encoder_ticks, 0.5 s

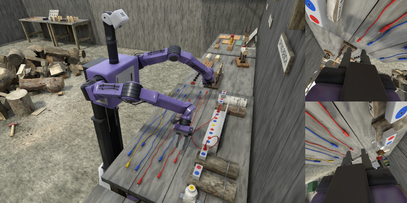R joints 106 5 45 68 -47 -104 13, 585 -178 118, 4 -59 -81, 95 -22 20, 32. L joints 113 5 -35 71 1 -41 -65, 547 604 123, -2 60 -80, -91 -34 -23, 31. Torso joints 786. Base. Camera 821 -894 883, -41 74 -53, 88 47 -2
3258,2108,2556,2826,1509,870,2198,32,3337,2107,1646,2859,2060,1583,1311,31,786,0,0,2048

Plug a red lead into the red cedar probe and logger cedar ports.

3155,2022,2514,2738,1483,754,2091,32,3191,2111,1567,2803,1928,1664,1235,31,787,0,0,2048
